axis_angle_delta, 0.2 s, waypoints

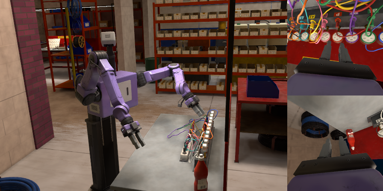R 574 -291 187, 68 -6 -73, 9 100 0, 27. L 581 288 188, 69 7 -72, -10 100 0, 27. Base. Camera 1528 -1254 859, -66 70 -29, 73 68 -5

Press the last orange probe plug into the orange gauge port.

right position: 0.1 0.1 0.0
left position: -0.2 0.2 -0.1; rotation: 0.18 -0.29 0.94 0.4
base: 0.0 0.0 0.0
